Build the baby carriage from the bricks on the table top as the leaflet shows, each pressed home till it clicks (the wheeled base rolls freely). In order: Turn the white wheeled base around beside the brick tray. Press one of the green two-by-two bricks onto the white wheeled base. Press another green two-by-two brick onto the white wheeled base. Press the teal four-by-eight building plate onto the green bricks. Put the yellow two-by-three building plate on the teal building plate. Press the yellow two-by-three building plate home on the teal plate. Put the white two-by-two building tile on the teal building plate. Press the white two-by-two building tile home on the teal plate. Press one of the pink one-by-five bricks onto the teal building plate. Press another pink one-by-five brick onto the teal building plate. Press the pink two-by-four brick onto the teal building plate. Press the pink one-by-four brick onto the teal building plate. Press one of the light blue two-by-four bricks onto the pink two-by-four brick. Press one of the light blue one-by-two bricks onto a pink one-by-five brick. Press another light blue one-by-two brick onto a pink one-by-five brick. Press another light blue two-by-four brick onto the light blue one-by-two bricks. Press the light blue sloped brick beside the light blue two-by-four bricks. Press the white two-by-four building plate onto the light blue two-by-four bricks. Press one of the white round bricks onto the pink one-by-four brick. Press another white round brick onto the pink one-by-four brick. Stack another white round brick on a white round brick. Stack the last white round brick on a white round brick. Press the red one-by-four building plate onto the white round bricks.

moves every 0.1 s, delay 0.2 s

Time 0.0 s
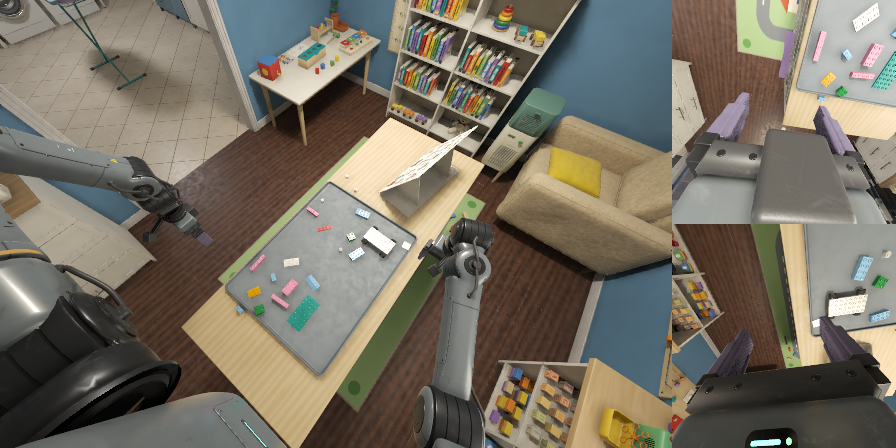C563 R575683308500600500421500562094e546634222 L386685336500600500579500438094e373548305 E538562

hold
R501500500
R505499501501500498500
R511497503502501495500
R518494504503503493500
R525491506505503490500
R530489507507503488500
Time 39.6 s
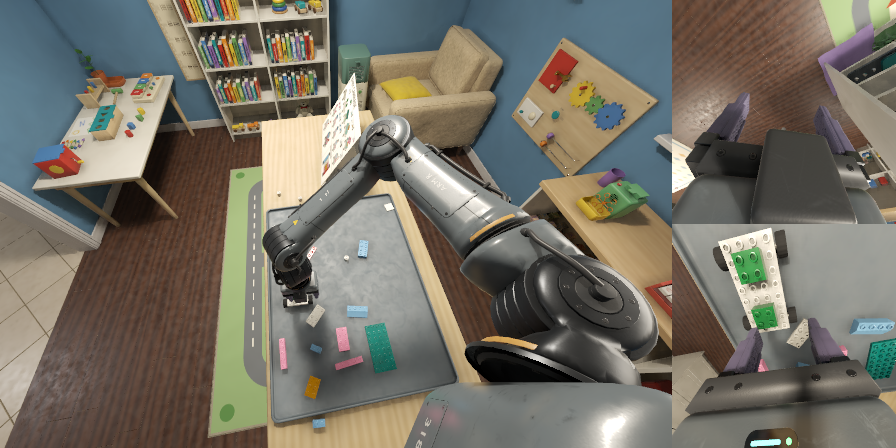C558 R480686306500600500599500513074e527577348 L401683119500600500558500582094e433546107 E445558

R558500466e517508505
R558501466500498499500e512512502
R557504466e510518501
R556508466499499500500e518531497
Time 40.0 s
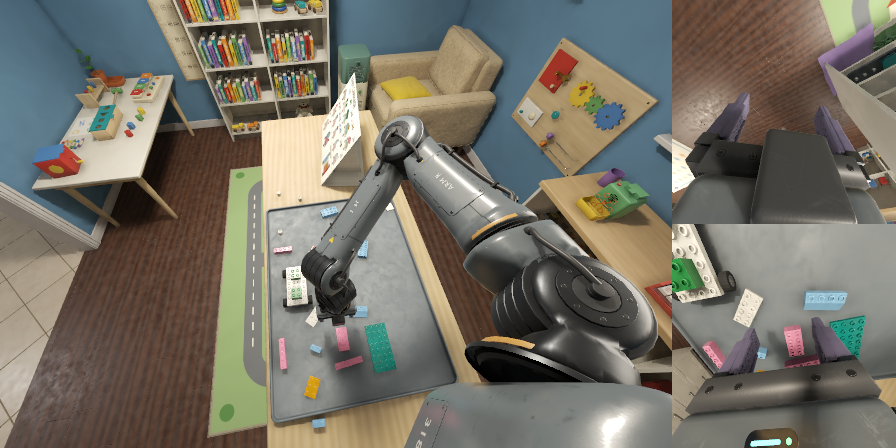C558 R505686291500600501599500515074e534581350 L401683119500600500558500582094e433546107 E445558

R552514470500499500500e520538495
R544519475500499500500e524538493
R527515483e519527494
R514509492e510513497
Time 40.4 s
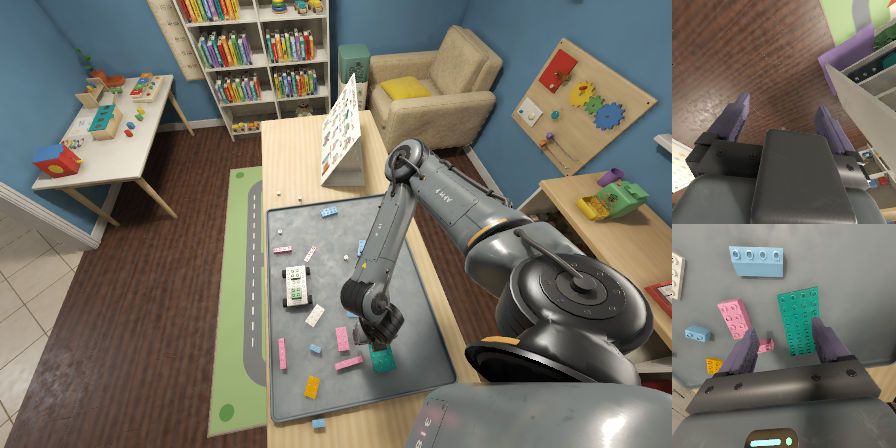C558 R528692278500600500599500517074e542596348 L401683119500600500558500582094e433546107 E445558

R504504498e504504499
R501501500
hold
hold
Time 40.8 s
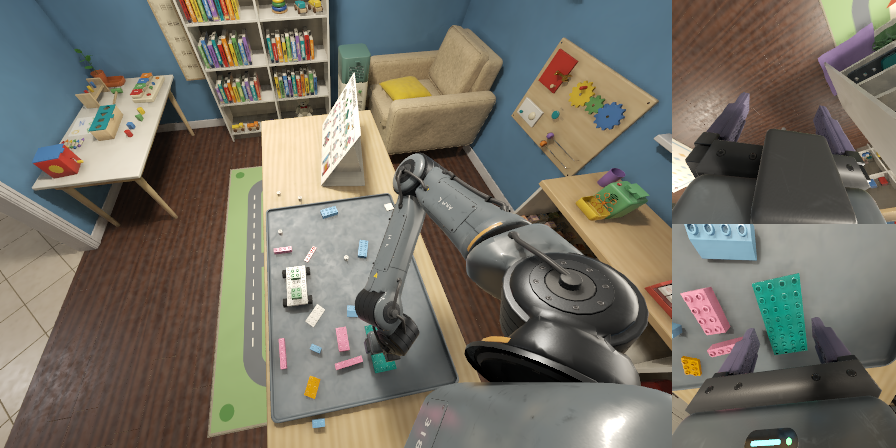C558 R531694276499600500599500517074e545599347 L401683119500600500558500582094e433545107 E445558

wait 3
R500507500
R500514500500499500500
R500518500
R499518500500500500460
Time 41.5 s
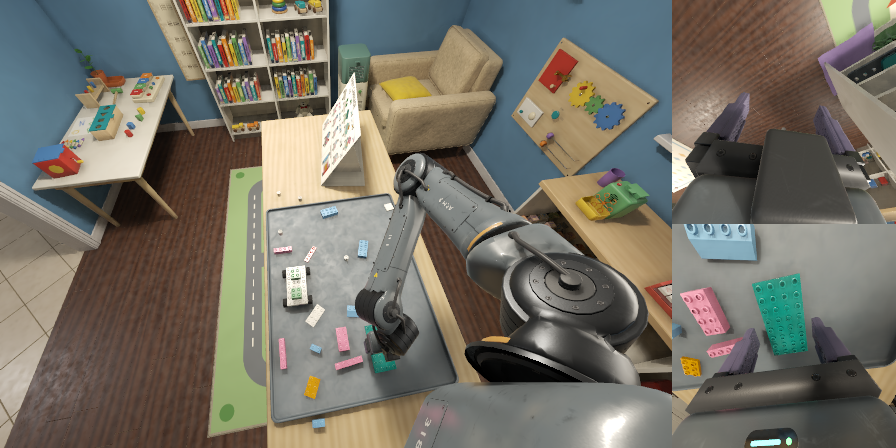C558 R531696276500600500599500517074e546600346 L401683119500600500558500582094e433546107 E445558

R499512500500500500460
R500505500500500500460
hold
hold
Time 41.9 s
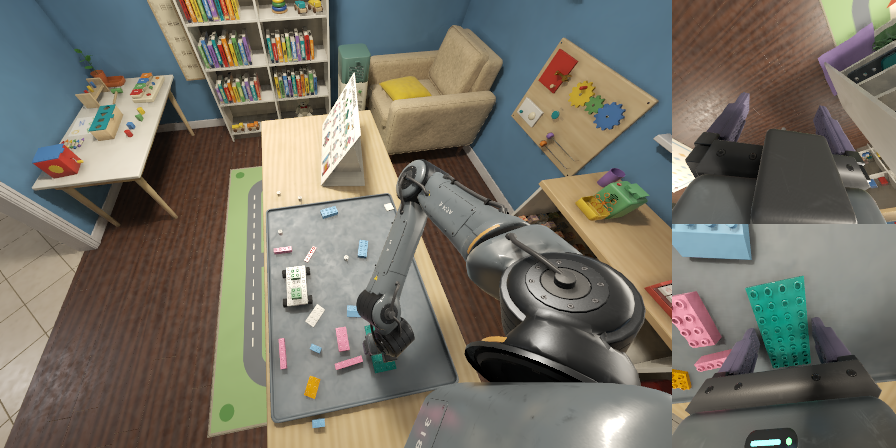C558 R531703276500600500598500518074e548603346 L401683119500600500558500582094e433545107 E445558

R500500500500500500460
R500500500500500500490
R500500500500500500490
R500500500500500500490
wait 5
R499497500
R497492501
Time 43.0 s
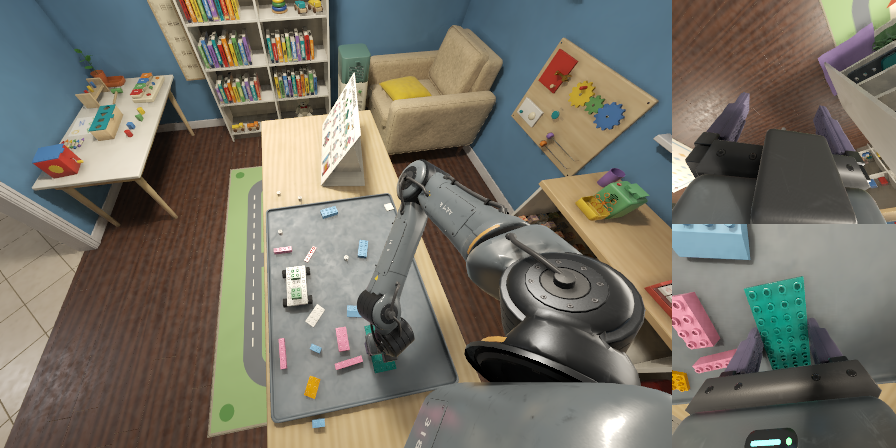C558 R531703276500600500598500518062e548603346 L401683119500600500558500582094e433546107 E445558

R488482506
R478472513
R464468522500501500500e483470509
R454470529
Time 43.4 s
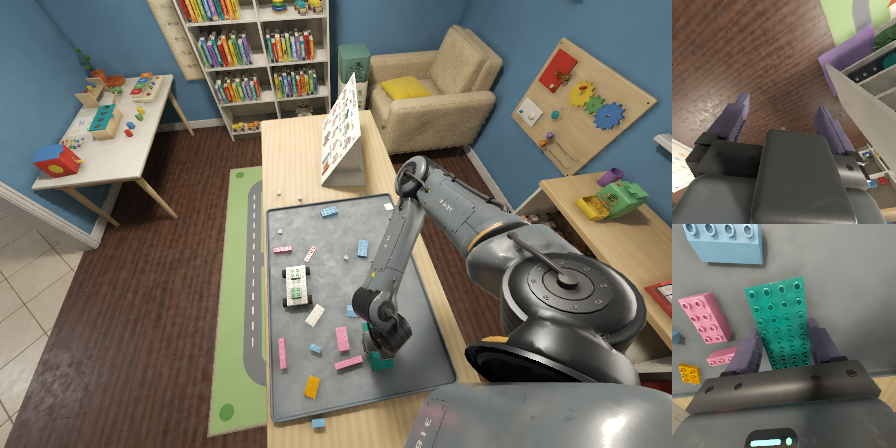C558 R526695279500600500598500518062e545598347 L401683119500600500558500582094e433545107 E445558

R447479532500501499500
R445489532
R445495532500501500500
R445499533500502501500e482488497
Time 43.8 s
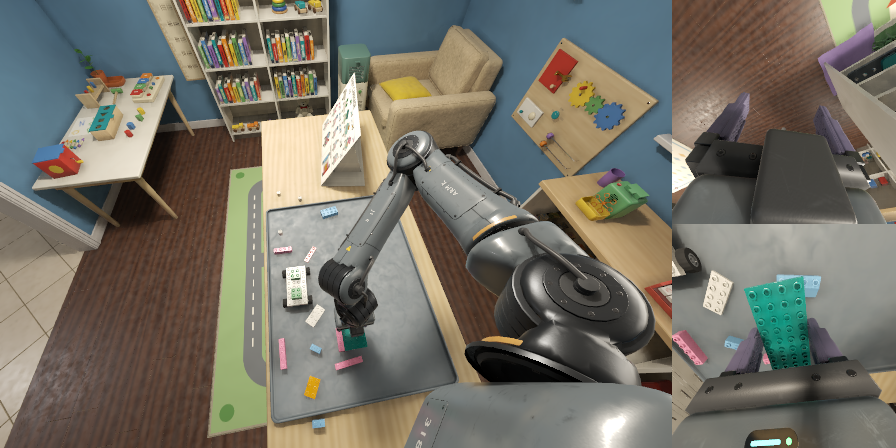C558 R504686292500600500599500516062e539586350 L401683119500600500558500582094e433546107 E445558

R445500533
R446500532
R453501528501501500500
R461501523
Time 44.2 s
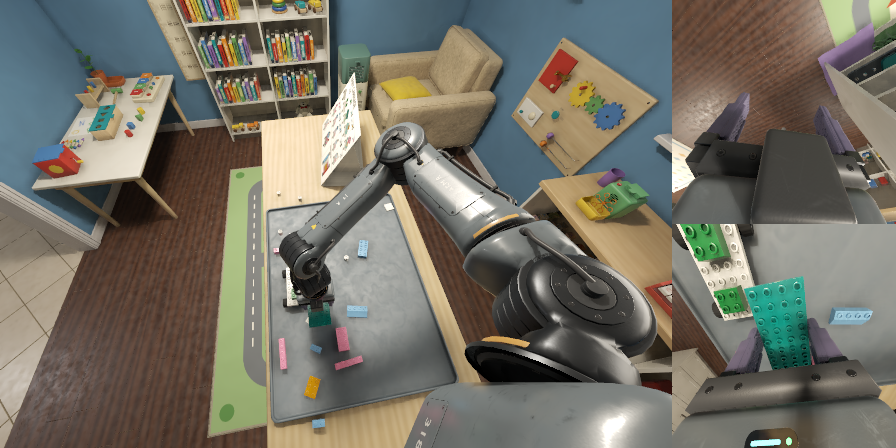C558 R480685307500600499599500514062e530582348 L401683119500600500558500582094e433545107 E445558

R475504515500501501500
R488505508
R497504502
hold
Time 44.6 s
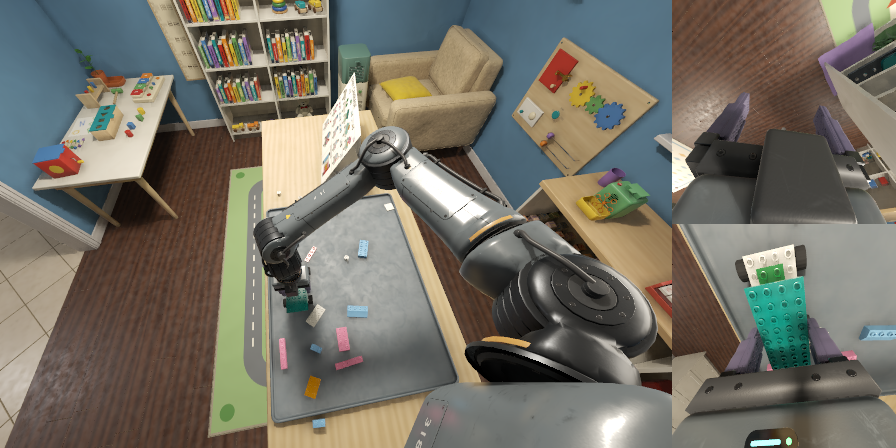C557 R467691310500600500599500513062e523587341 L400687115500600500558500582094e431549103 E445558

R500500500
hold
hold
R500500500
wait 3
R499500507
R498501513
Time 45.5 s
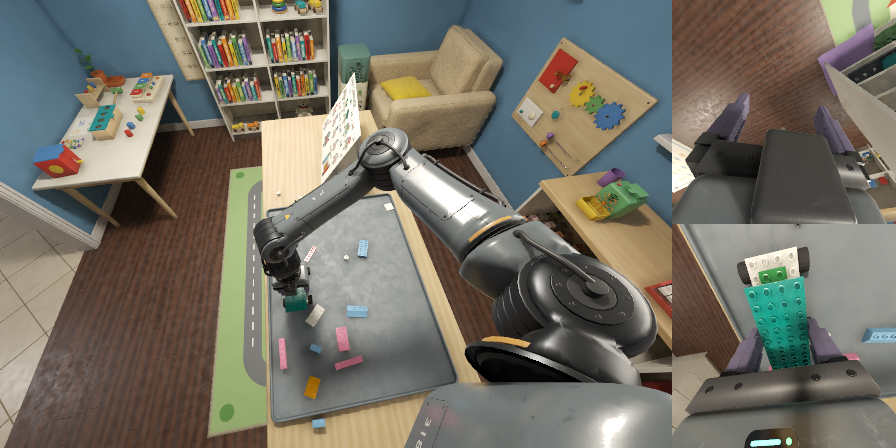C558 R467687314500600500599500513062e524583346 L401683119500600500558500582094e433545107 E445558

R498501516
R498502515
R498502509
R499502503
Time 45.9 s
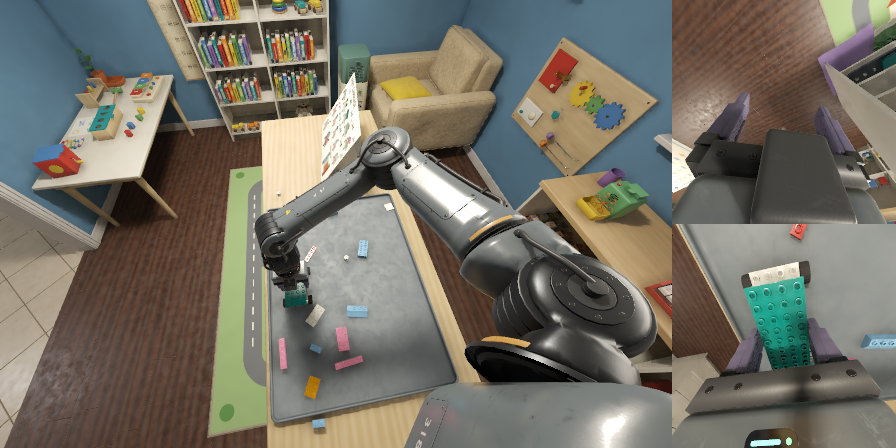C558 R467688320500600500599500513062e526582346 L401683119500600500558500582094e433545107 E445558

R500503500
R501504500
R501505500500500499500
R502506499
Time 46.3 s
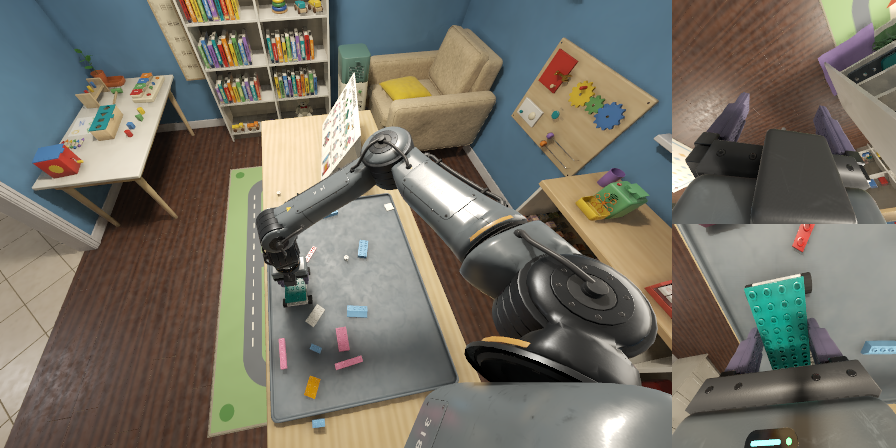C558 R466689321500600500599500513062e526583346 L401683119500600500558500582094e433545107 E445558

R502506498
hold
hold
hold
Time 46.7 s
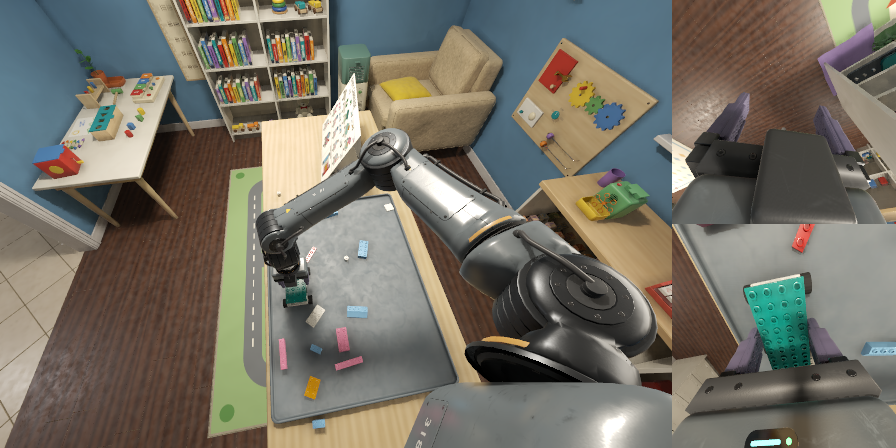C557 R467689321500600500599500513062e525583346 L401683119500600500558500582094e433546107 E445558

R503509498
R504511498
R504513498
R505513498
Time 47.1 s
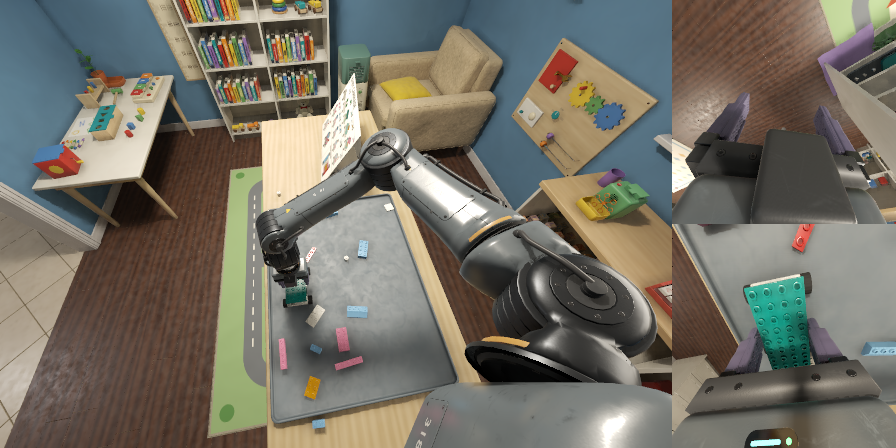C558 R467690321500600500599500513062e525584346 L401683119500600500558500582094e433546107 E445558

hold
hold
hold
hold
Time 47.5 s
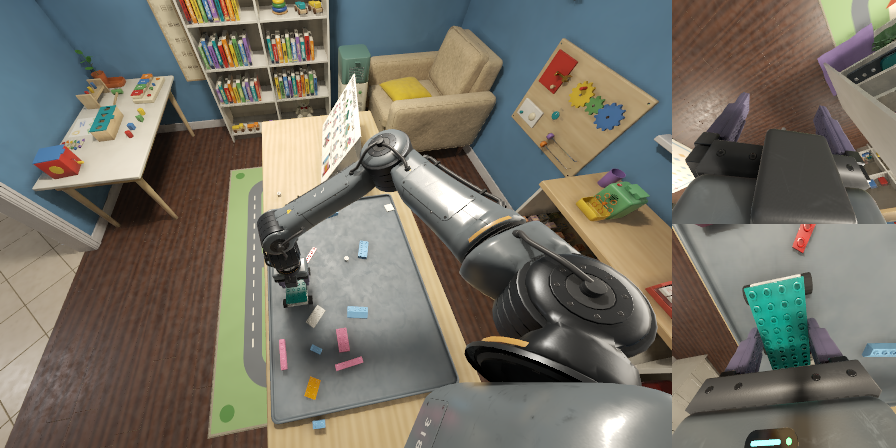C557 R467690321500600500599500513062e525584346 L401683119500600500558500582094e433546107 E445558

R503507498500500499510e498500499
R501502500500500500506e498496500
R500501501e499498500
hold
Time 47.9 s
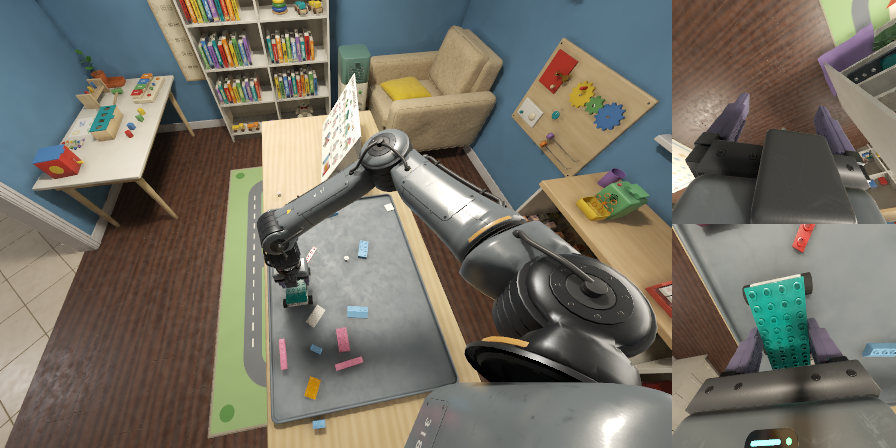C557 R467690321500600500599500513062e525583346 L401683119500600500558500582094e433546107 E445558

hold
hold
hold
R500495500
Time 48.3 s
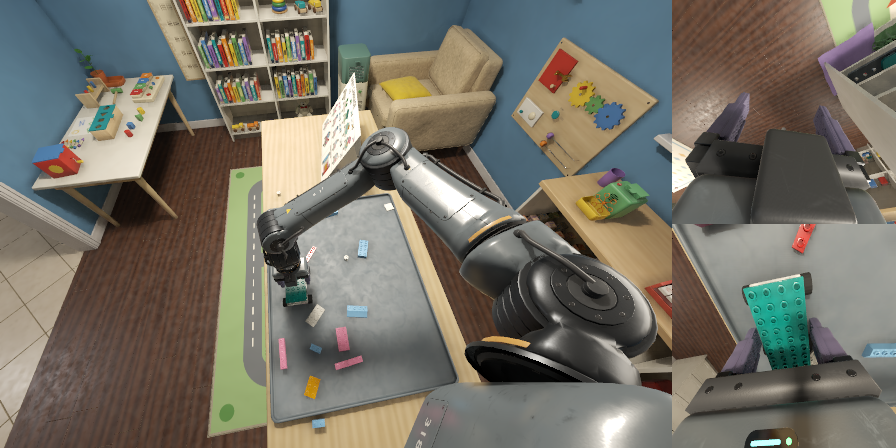C558 R467690322500600500599500513068e525583346 L401683119500600500558500582094e433545107 E445558

R500491498
R501487494500497500500
R504487486500493500495
R507492469500486500500
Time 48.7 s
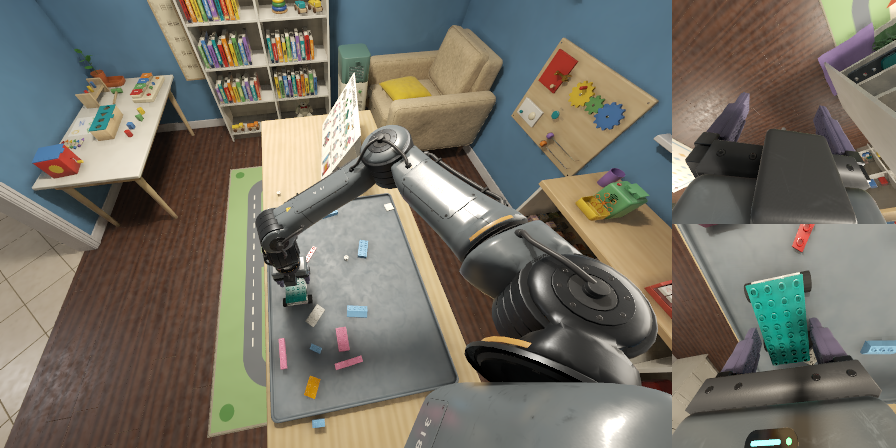C558 R467687320500600500599500515068e525581346 L401683119500600500558500582094e433545107 E445558

R510498453500478499500
R513501442500473499500
R514501437500471500500
R515501435500470500500e468504480
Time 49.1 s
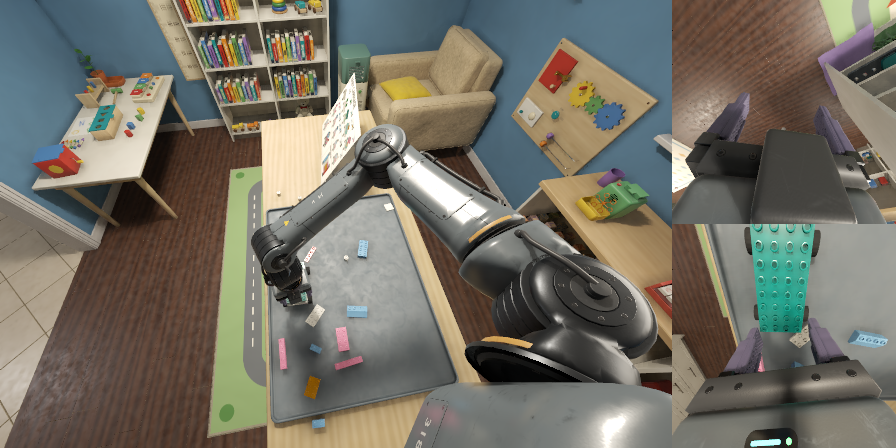C558 R471685301500600500590500544063e520581344 L401683119500600500558500582094e433545107 E445558

R515503435500470500500
R514510436499471500500
R515518437499471499500
R513522443500474500500
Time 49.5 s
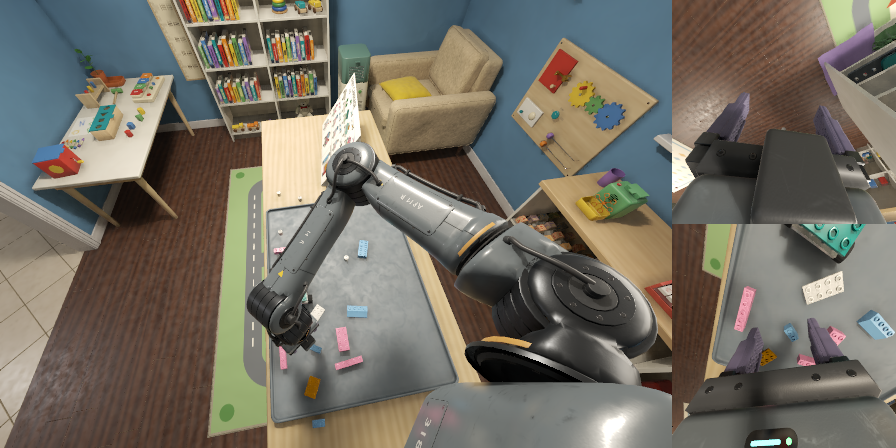C558 R477687273500600500561500579063e505586333 L401683119500600500558500582094e433546107 E445558

R510522453500478500500
R507515470500486500500
R504508486500493500500
R501503495
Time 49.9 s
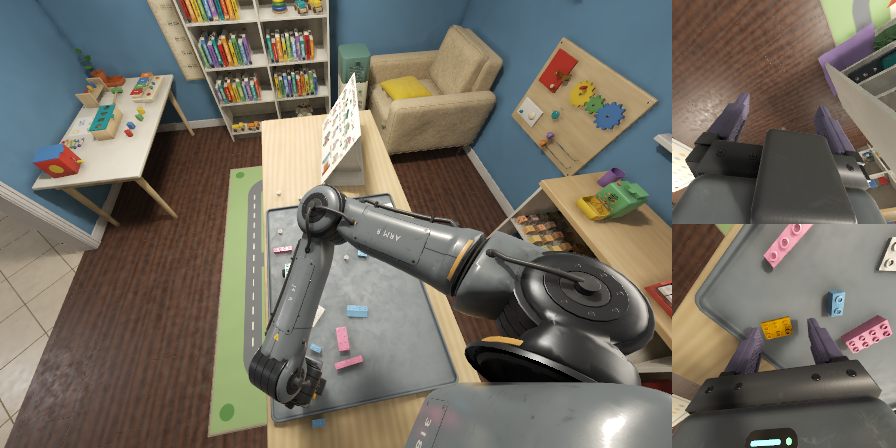C558 R482695252500600500532500595063e494594318 L401683119500600500558500582094e433546107 E445558

hold
hold
hold
hold
hold
